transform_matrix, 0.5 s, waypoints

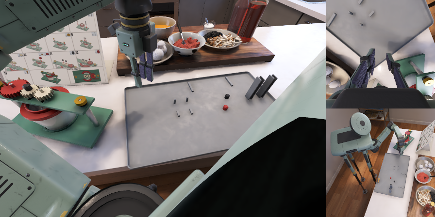R 523 -227 146, 0 1 -100, -33 95 1, 30. Base. Head -40 50. Camera 214 -49 423, 49 -41 -77, -64 -76 0
matrix: -0.945 -0.326 -0.002 0.523 -0.326 0.945 0.015 -0.227 -0.003 0.015 -1.000 0.146; gripper: 0.030
base: 0.000 0.000 0.000
head: -0.700 0.881

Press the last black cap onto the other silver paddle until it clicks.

matrix: -0.946 -0.325 -0.003 0.423 -0.325 0.946 0.004 -0.396 0.001 0.005 -1.000 0.099
